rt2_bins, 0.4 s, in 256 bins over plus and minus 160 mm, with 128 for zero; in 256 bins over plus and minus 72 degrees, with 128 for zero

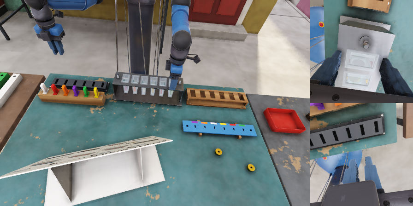R 369 -340 191, 0 0 -100, -3 -100 0, 16. L 428 201 113, 0 0 -100, 100 -3 0, 72. Base. Camera 1032 87 692, -62 4 -78, -3 100 8

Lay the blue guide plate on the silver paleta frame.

0 128 128 128 128 128 128 211 127 135 150 128 128 133 48 128 128 128
